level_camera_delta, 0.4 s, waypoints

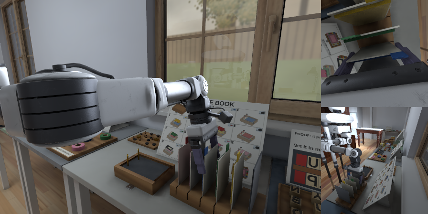R 145 268 470, 21 97 -16, -61 0 -79, 100. Base. Camera 392, 0 21 98, 100 1 0

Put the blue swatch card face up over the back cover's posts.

R498464498500500500496 B500500500
